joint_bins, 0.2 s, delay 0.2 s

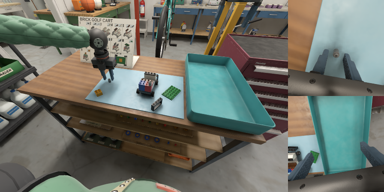R joints 120 52 -96 100 -69 104 -131, 736 -303 297, 0 0 -100, 0 -100 0, 110. L joints 123 57 -123 125 101 -76 61, 627 274 38, 0 0 -100, 0 -100 0, 36. Torso joints 506. Camera 141 9 416, 69 8 -72, 11 -99 0

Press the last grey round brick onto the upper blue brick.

128 128 128 128 128 128 128 255 131 127 125 128 129 130 128 1 128
